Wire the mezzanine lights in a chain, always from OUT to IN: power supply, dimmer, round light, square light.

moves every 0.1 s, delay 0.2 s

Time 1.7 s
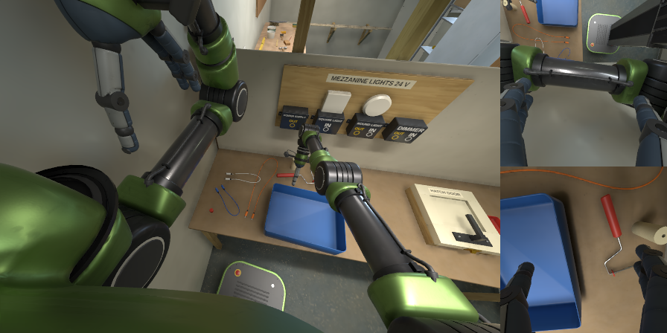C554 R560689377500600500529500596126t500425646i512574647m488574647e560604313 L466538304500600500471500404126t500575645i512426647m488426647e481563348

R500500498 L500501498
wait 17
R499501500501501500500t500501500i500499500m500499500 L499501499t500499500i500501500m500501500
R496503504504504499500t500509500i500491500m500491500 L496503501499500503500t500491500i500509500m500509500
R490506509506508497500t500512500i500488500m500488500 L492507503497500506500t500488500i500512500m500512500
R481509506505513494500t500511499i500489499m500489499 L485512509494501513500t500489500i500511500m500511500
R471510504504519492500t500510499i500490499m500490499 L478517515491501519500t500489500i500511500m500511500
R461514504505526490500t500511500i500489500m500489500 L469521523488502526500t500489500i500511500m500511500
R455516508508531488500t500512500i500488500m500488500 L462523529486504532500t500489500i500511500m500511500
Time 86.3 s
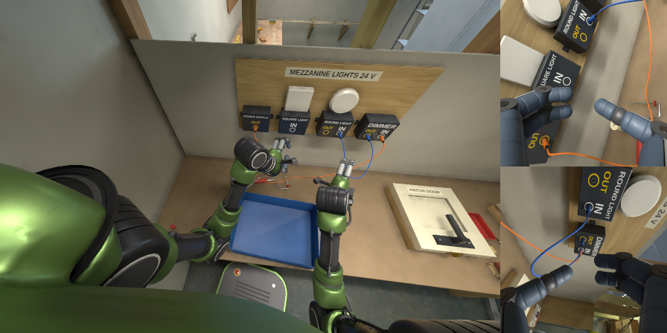C554 R589629342555506583481404520024t500479629i512520631m488520631e554659229 L533622356557535575519582446024t500521630i512480631m488480631e465655281

R480519505516519530500 L458513506483467489500
R480519505516518530500 L455523502484468488500
R480519505516518530500 L453529500485468487500
R481518505516518530500 L452534499485468486500
R481518504516519530500 L451536499485468485500
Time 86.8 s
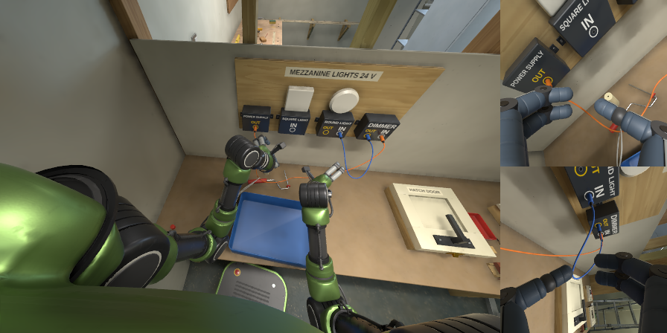C554 R580638344574514566529405488024t500479629i512520631m488520631e554659233 L514625361520550584562560450024t500521630i512480631m488480631e463656280

R481519505516519530500 L450538499486469485500
R481519505517518530500 L450538498486469485500
R482519505517518530500 L450538498486469485500
R482518504517518530500 L450538498486468485500
R482518504516518530500 L450538499486468485500
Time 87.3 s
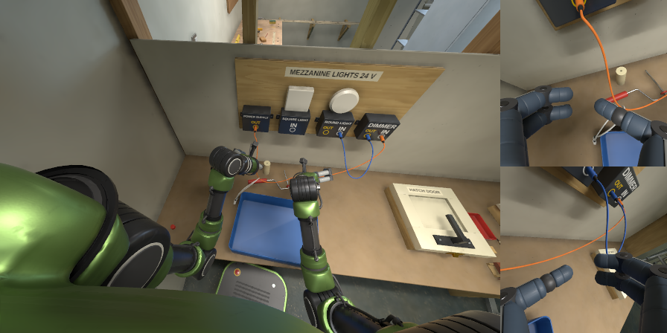C554 R572647347579536550558432455024t500479629i512520631m488520631e553658238 L492641361495567574591534476024t500521630i512480631m488480631e453658268

R482518504516518530500 L450538499486469485500
R484517504515517528500 L454535499487472487500
R486515504513515524500 L460530499489476489500
R490512502509511518500 L471522499492482492500
R493508501507507512500 L480515499494487494500
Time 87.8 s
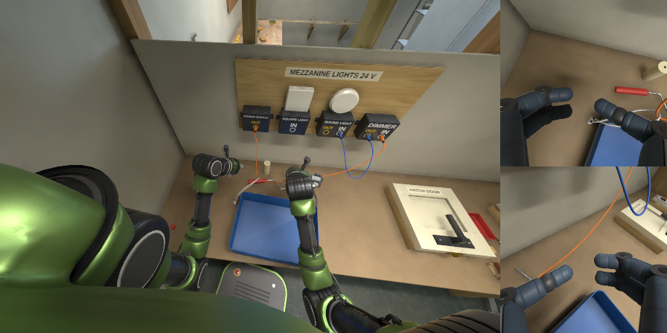C554 R564655349570559540563475426024t500479629i512520631m488520631e552658239 L470658360482584552598511517024t500521630i512480631m488480631e449659259

L490508499
R498502500502501503500 L495504499
hold
hold
hold
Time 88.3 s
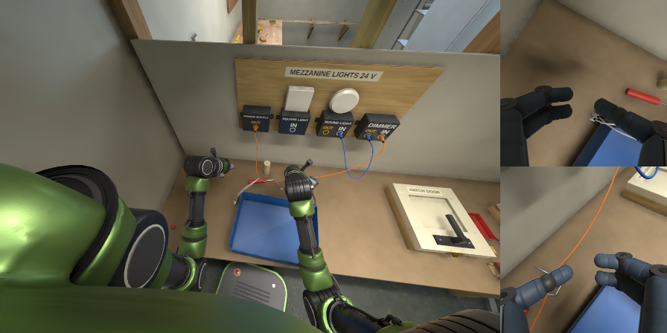C554 R561658349563567539557494418024t500479629i512520631m488520631e552658238 L461664360481589541594504534024t500521630i512480631m488480631e449659258

hold
hold
R501500498
L501501500
R501501498
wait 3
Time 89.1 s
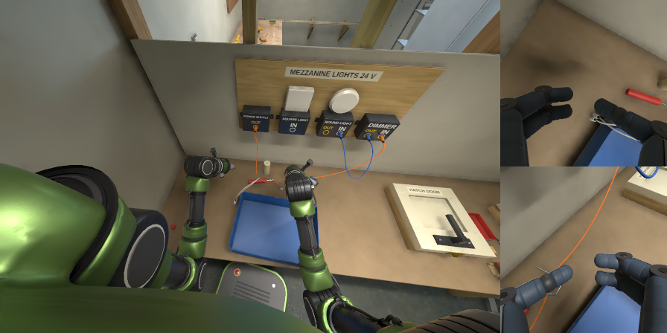C554 R561658349563567539557494418024t500479629i512520631m488520631e552658238 L461664360481589541594505534024t500521630i512480631m488480631e449659258

B499504500
B496514501
B491528501
L496501499 B486541502
B483550502
B483553503
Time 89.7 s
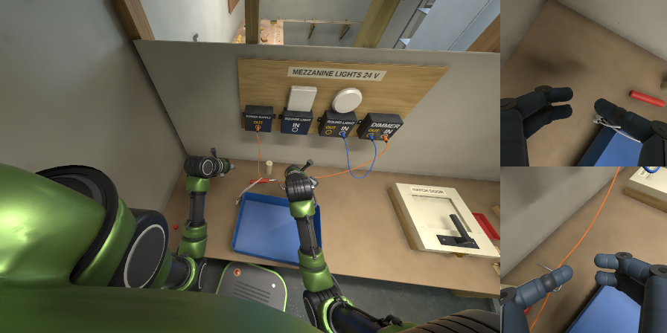C554 R560659349562568539558494418024t500479629i512520631m488520631e550658237 L460664360480589541594505534024t500521630i512480631m488480631e446659258

B484551502
B486543502
B490531501
B494516501
hold
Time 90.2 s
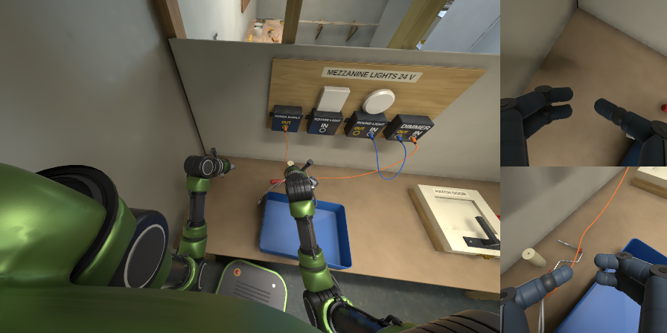C554 R562658349563567539557494418024t500479629i512520631m488520631e554658237 L462665360481589541594504534024t500521630i512480631m488480631e450659258

hold
hold
hold
hold
hold
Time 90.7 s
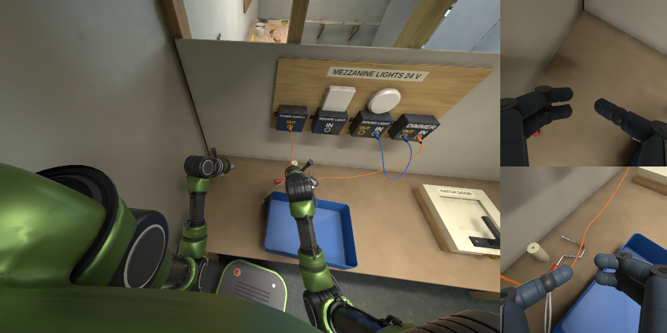C554 R561658349563567539557494418024t500479629i512520631m488520631e551658238 L461664360481589541594505534024t500521630i512480631m488480631e448659258

hold
hold
hold
hold
hold
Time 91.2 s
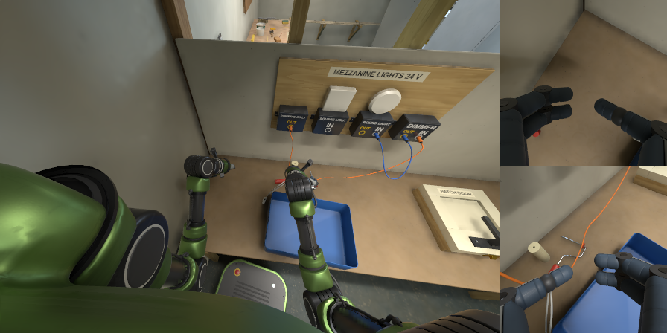C554 R561658349563567539557494418024t500479629i512520631m488520631e552658238 L462664360481589541594505534024t500521630i512480631m488480631e449659258

R494503498
R486506497501500502500
R472512496502499503500
R461516494502499505500
R451520492503499505500
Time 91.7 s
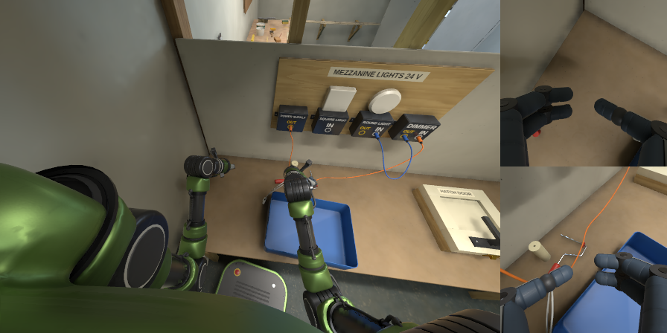C554 R560658349563567539557494418024t500479629i512520631m488520631e552658237 L462664360481589541594505534024t500521630i512480631m488480631e449659258

R446522492503499506500
R445523492503499506500
R449524493503499506500
R461526497503499505500
R475529501502499504500
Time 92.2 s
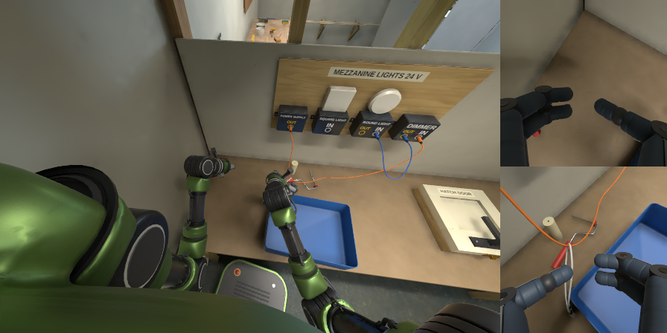C554 R539667346557570543559502419024t500479629i512520631m488520631e551659235 L462664360481589541594505534024t500521630i512480631m488480631e449659258

R491531505501500503500
R503531508
R510529510
R512526510
R512521509
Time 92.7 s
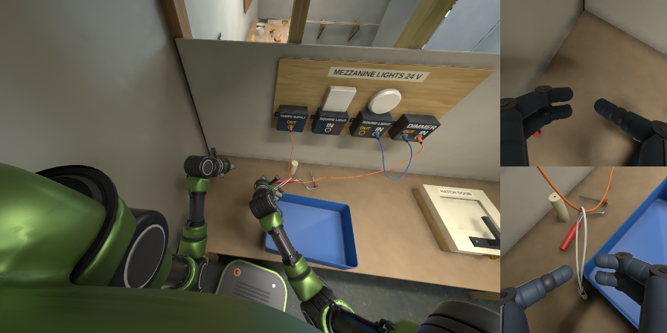C554 R529679347553572545559507419024t500479629i512520631m488520631e551659234 L462664360481589541594505534024t500521630i512480631m488480631e449659258

R510516507
R508512506
R505508504
hold
hold
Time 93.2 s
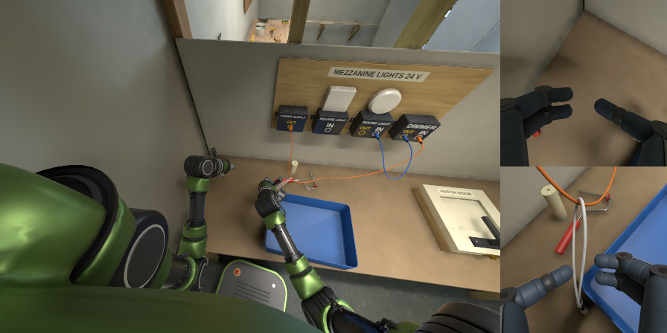C554 R533688351553572545559507419024t500479629i512520631m488520631e551659235 L462664360481589541594505534024t500521630i512480631m488480631e449659258

hold
R501501499
R501501500
hold
hold
R500501499
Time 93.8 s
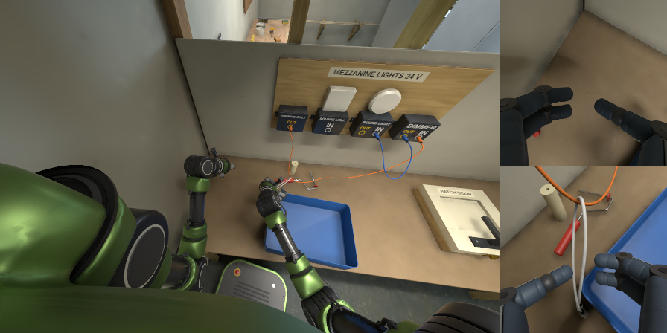C554 R534689352553572545559508419024t500479629i512520631m488520631e551659235 L462664360481589541594505534024t500521630i512480631m488480631e449659258

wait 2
Rt500505500i500495500m500495500
hold
Rt500505500i500495500m500495500
Rt500505500i500495500m500495500
Rt500505500i500495500m500495500
Rt500505500i500495500m500495500
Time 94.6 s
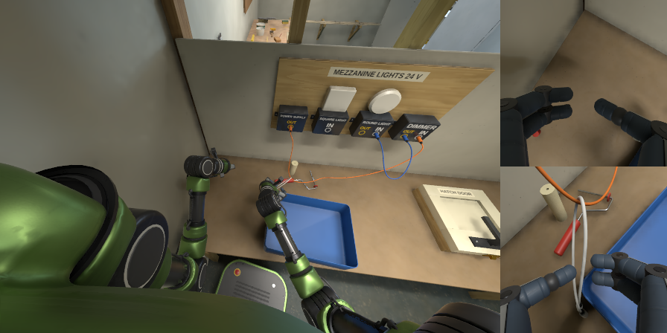C554 R534689352553572545559508419015t500484629i512516631m488516631e551659235 L462664360481589541594505534024t500521630i512480631m488480631e449659258

Rt500505500i500495500m500495500
Rt500505500i500495500m500495500
Rt500505500i500495500m500495500
Rt500505500i500494500m500495500
Rt500501499i500494499m500494499
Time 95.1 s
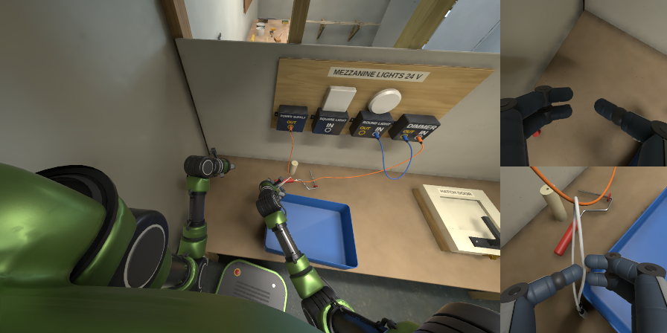C554 R534689352553572545559508419001t500491630i512509631m488509631e551659235 L462664360481589541594505534024t500521630i512480631m488480631e449659258

Ri500493499m500493499
Rt500503498i500497498m500498498
Rt500508496i500496497m500497497
Rt500512493i500494495m500494495
Rt500512492i500492494m500492494
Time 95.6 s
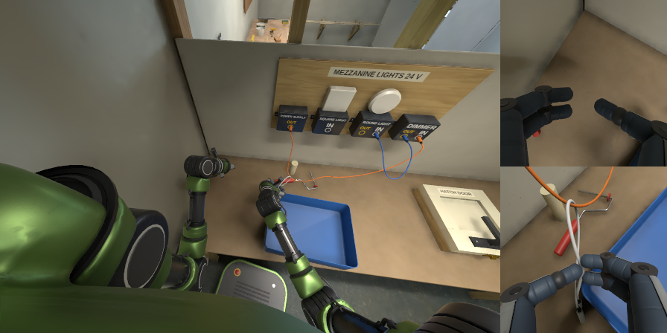C554 R534689352553572545559508419000t500490631i512505632m488505632e551659235 L462664360481589541594505534024t500521630i512480631m488480631e449659258

R500499499m500492495
R500496499
R499491498
R498484497
R497478496
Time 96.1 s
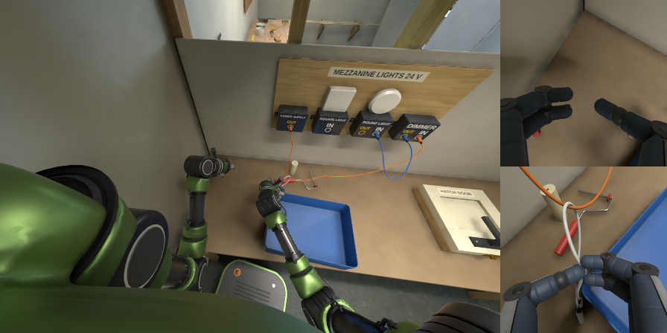C554 R534689352552572545559508419000t500493630i512505631m488506631e551659235 L462664360481589541594505534024t500521630i512480631m488480631e449659258

R497472495
R497471494
R496472494
R497477495
R498484497
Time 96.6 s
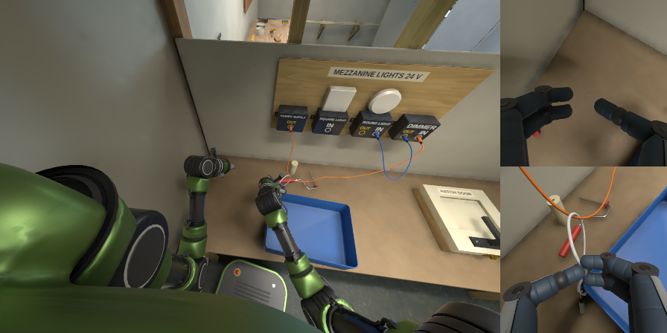C554 R533679350552572545559508419000t500493629i512505631m488506631e551659235 L462664360481589541594505534024t500521630i512480631m488480631e449659258

R499491498
hold
R500499499
hold
R500500499
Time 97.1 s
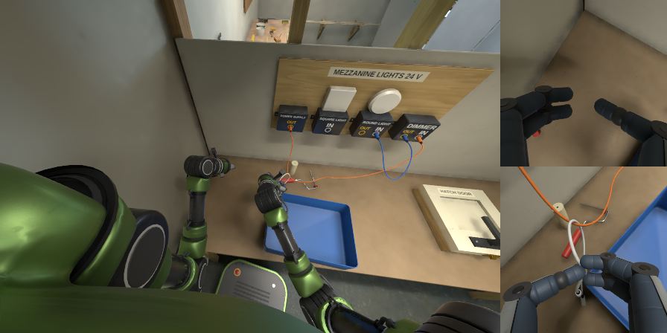C554 R532672349552572545559508419000t500493629i512505631m488505630e550658236 L462664360481589541594505534024t500521630i512480631m488480631e449659258

hold
hold
hold
hold
hold
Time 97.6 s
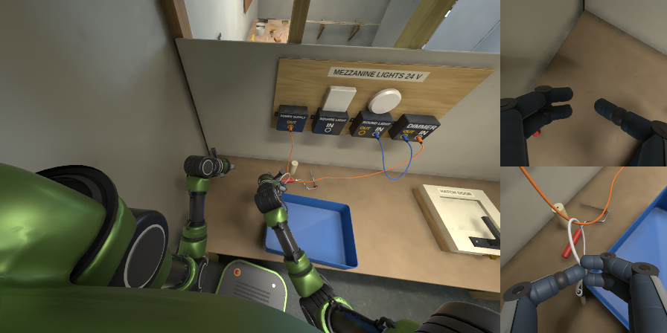C554 R532672349553572545559508419000t500493629i512505631m488505630e550658236 L462664360481589541594505534024t500521630i512480631m488480631e449659258

hold
hold
R499496499
R498491498
R496481498501499500500
R494473497502499499500
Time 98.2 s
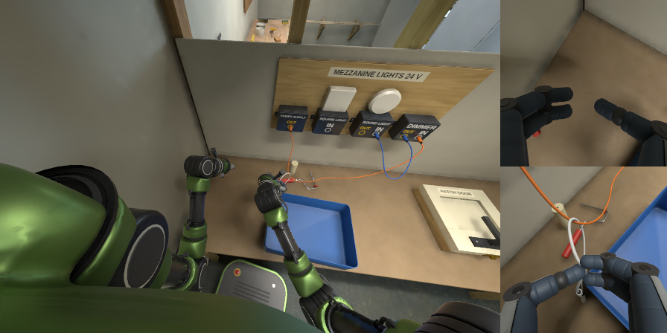C554 R532671349553572545559507419000t500493629i512505631m488505630e550658236 L462664360481589541594505534024t500521630i512480631m488480631e449659258

R492464496503499499500
R491458495503500499500
R490454495503500499500
R490453495503500499500
R489453495503499499500
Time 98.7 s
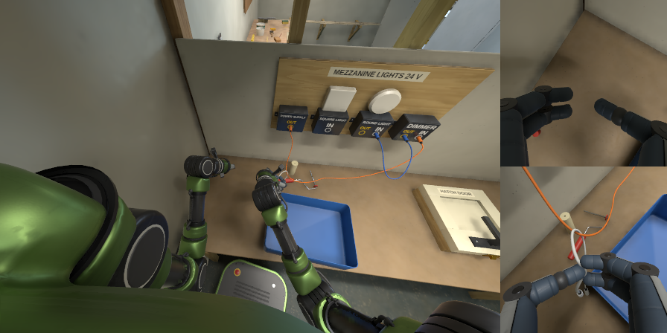C554 R530661348553571547560509420000t500493629i512505631m488505630e548658239 L462664360481589541594505534024t500521630i512480631m488480631e449659258

R490453495
R488453494502499499500
R486452494502499500500
R483452493502499501500
R480452493
